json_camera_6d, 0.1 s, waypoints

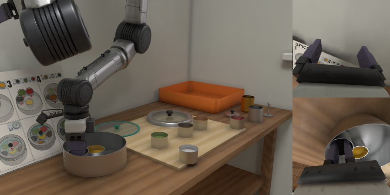R -194 152 881, 0 97 25, -10 -25 96, 17. L -389 -245 899, -84 15 53, 46 -34 82, 94. Base. Camera 429, 0 -97 -25
{"right": {"position": [-0.194, 0.152, 0.881], "rotation": [-0.995, 0.029, -0.093, -0.097, -0.251, 0.963], "gripper": 0.017}, "left": {"position": [-0.389, -0.245, 0.899], "rotation": [-0.300, -0.929, -0.218, 0.458, -0.341, 0.821], "gripper": 0.094}, "base": [0.000, 0.000, 0.000]}

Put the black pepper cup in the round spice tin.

{"right": {"position": [-0.194, 0.162, 0.883], "rotation": [-0.996, 0.025, -0.086, -0.090, -0.245, 0.965], "gripper": 0.019}, "left": {"position": [-0.389, -0.245, 0.900], "rotation": [-0.298, -0.930, -0.216, 0.458, -0.338, 0.822], "gripper": 0.094}, "base": [0.000, 0.000, 0.000]}
